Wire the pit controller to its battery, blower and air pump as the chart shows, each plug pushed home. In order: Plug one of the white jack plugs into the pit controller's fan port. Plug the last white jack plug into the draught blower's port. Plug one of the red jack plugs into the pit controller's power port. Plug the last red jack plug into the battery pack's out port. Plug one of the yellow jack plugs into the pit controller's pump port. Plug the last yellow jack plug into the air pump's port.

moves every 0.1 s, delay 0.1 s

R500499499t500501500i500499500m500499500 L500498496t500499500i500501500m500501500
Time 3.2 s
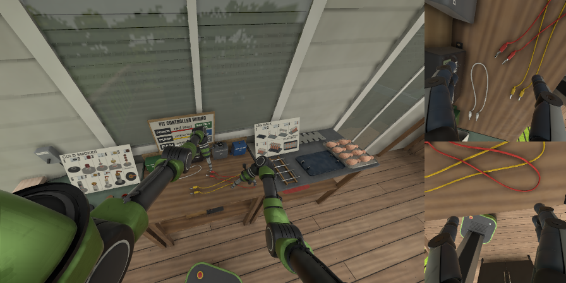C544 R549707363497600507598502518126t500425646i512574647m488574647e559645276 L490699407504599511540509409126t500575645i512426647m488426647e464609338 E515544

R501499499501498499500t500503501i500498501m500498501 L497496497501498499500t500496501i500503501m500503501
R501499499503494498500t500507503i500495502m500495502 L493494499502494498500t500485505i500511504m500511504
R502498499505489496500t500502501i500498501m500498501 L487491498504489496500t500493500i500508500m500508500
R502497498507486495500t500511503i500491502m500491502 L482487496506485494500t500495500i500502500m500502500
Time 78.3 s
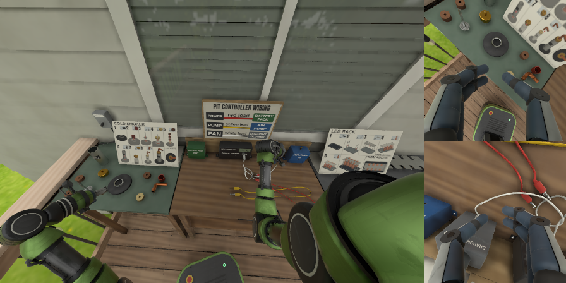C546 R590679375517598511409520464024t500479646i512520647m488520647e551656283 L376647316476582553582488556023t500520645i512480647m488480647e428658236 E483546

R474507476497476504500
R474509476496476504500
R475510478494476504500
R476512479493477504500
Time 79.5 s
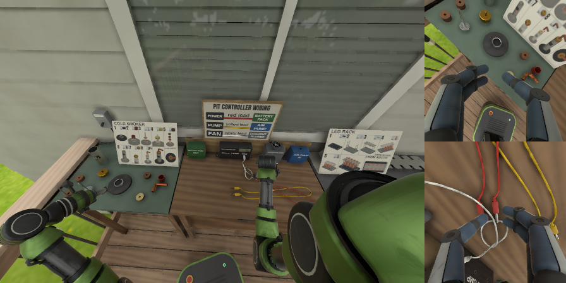C546 R572690362501600500450501413024t500479646i512520647m488520647e548659264 L376647316476582553582488556023t500520645i512480647m488480647e428658236 E483546

hold
hold
R500509498500499500500t500501500m500499500
R501518496t500504499i500497499m500496499
R501524495t500501500i500499500m500499500
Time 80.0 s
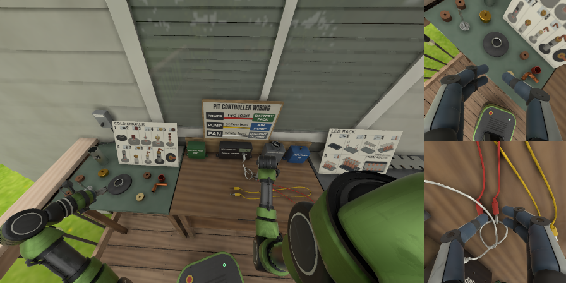C546 R572691362500600500451500413024t500479646i512520647m488520647e548659264 L376647316476582553582488556023t500520645i512480647m488480647e428658236 E483546

R501523496i500499500m500499500
R500516497
hold
hold
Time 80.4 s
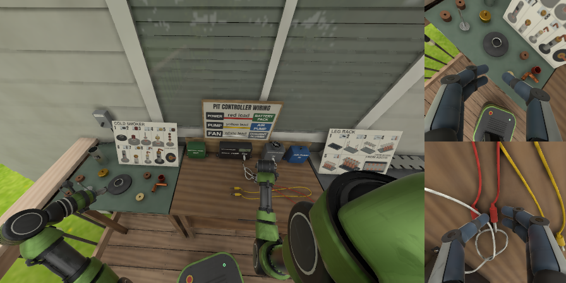C546 R572699361500600500452500412021t500480645i512519646m488518647e547659262 L376647316476582553582488556023t500520645i512480647m488480647e428658236 E483546

Rt500504500i500496500m500496500
Rt500505500
Rt500501500i500499500m500499500
Rt500507497i500495498m500494498
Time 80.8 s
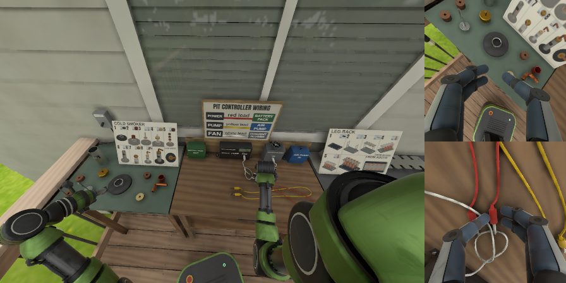C546 R572700360500600500452500412016t500483646i512517646m488516647e547659261 L376647316476582553582488556023t500520645i512480647m488480647e428658236 E483546

Rt500514494i500489496m500489496
R499499496t500518492i500486495m500486495
R498499494t500497501i500502501m500501501
R496500491t500496502i500503501m500502501
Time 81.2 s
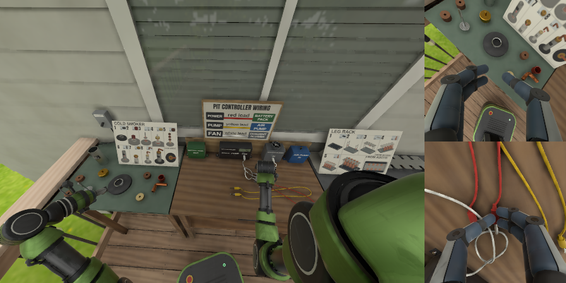C546 R572699360500600500452500412000t500493641i512509644m488509644e547659261 L376647316476582553582488556023t500520645i512480647m488480647e428658236 E483546

R496501491
R498501493t500496502i500503501m500503501
R499503496t500494502i500505501m500506501
R500506498t500492502i500507502m500508501
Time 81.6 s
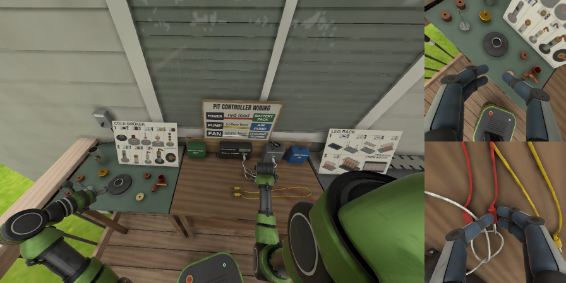C546 R570699358501600501452501412007t500488644i512512645m488511645e547659259 L376647316476582553582488556023t500520645i512480647m488480647e428658236 E483546

R500509499t500493502
Rt500493502
hold
Rt500498501
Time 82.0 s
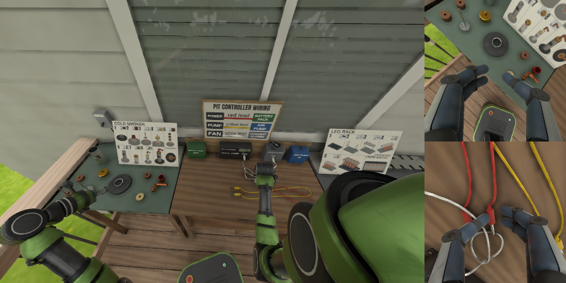C546 R571700359501600501452501412021t500480645i512518647m488518646e547659259 L376647316476582553582488556023t500520645i512480647m488480647e428658236 E483546

Rt500499500
hold
R501502499
R500502499499496501500t500502500i500499500m500499500
R498501500499491501500t500506498i500496499m500497499
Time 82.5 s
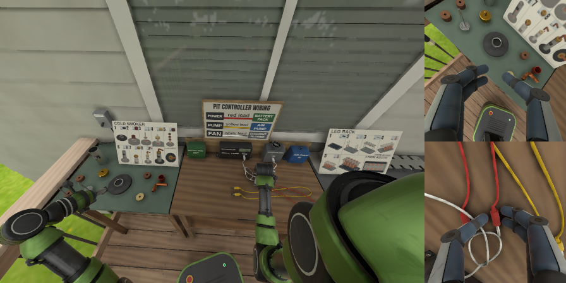C546 R570701358501600500452501412022t500479645i512518647m488518646e547659259 L376647316476582553582488556023t500520645i512480647m488480647e428658236 E483546

R498500500500489500500t500509497i500494498m500494498
R498500500500492500500t500509497i500494498m500494498
Ri500495499
Rm500497499
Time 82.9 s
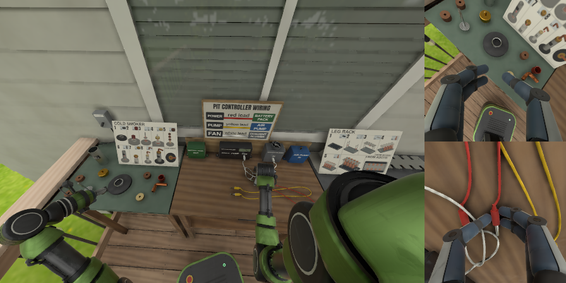C546 R570701358500600500461500408011t500486643i512514645m488514645e547659258 L376647316476582553582488556023t500520645i512480647m488480647e428658236 E483546

Ri500496499
Rm500496499
R501495499
R501486499
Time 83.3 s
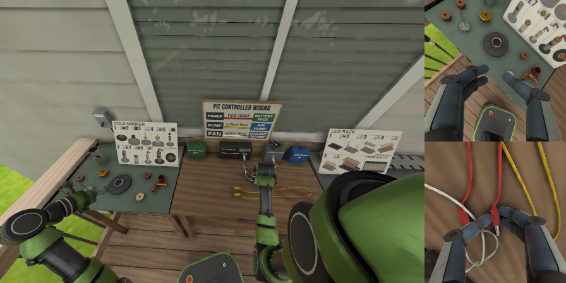C546 R569701358500600500462500408010t500486643i512513645m488514645e547659258 L376647316476582553582488556023t500520645i512480647m488480647e428658236 E483546

R500478499t500504499
R500473499
R500477499i500496499
R500485499
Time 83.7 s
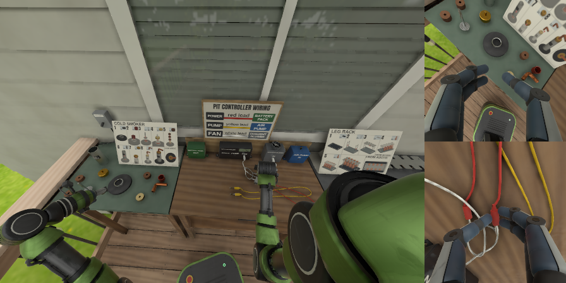C546 R569696358500600500462500408010t500486643i512513645m488513645e547659259 L376647316476582553582488556023t500520645i512480647m488480647e428658236 E483546

hold
hold
hold
hold
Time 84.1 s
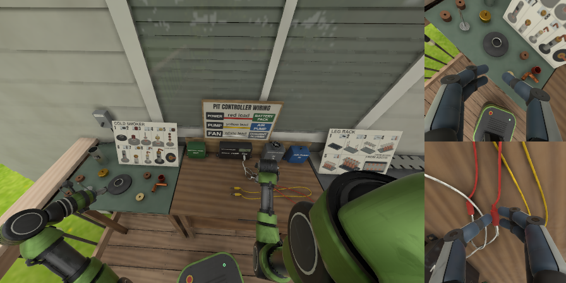C546 R569692358500600500462500408010t500486644i512513646m488513645e547659260 L376647316476582553582488556023t500520645i512480647m488480647e428658236 E483546

R500495500501504501500t500507498i500494498m500495499
R498490501502508503500m500494499
R493485503503513505500t500508497i500493497
R487483506504517506500m500493498
R479483509505520507500i500492497
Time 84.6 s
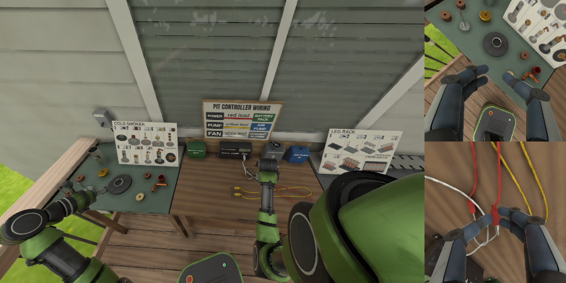C546 R568689359497600502453501412009t500487644i512513646m488513646e547659261 L376647316476582553582488556023t500520645i512480647m488480647e428658236 E483546

R473484512505522508500
R468486515505522509500
R466487517504523509500
R464488517503522509500
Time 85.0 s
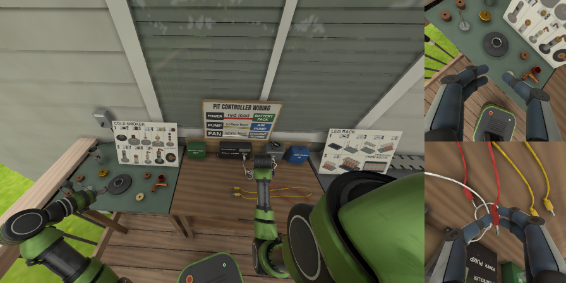C546 R561685363491599509435501424008t500487644i512512645m488513646e547659264 L376647316476582553582488556023t500520645i512480647m488480647e428658236 E483546

R463489518501522509500
R462490518499522510500
R462491519497522511500
R463493518495521511500
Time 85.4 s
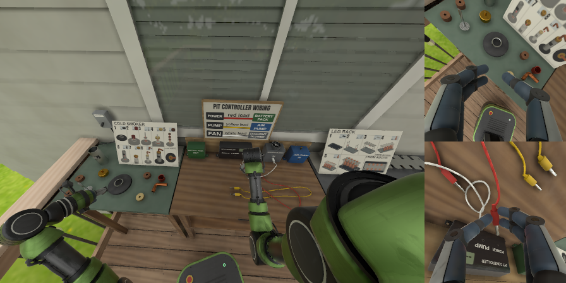C546 R548681369483598514418495443008t500487644i512512645m488513646e546658271 L376647316476582553582488556023t500520645i512480647m488480647e428658236 E483546

R465495518493520512500
R468499518491519512500
R470503519489519512500
R472509520488518512500
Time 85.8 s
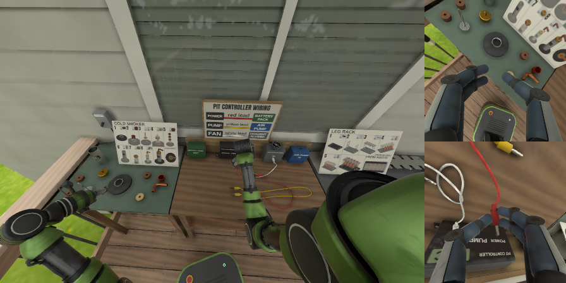C546 R536680375474596513409480464008t500487644i512512645m488513646e544656282 L376647316476582553582488556023t500520645i512480647m488480647e428658236 E483546

R475514520488517512500
R479519521488516512500
R483522521489515512500
R488521520490514510500
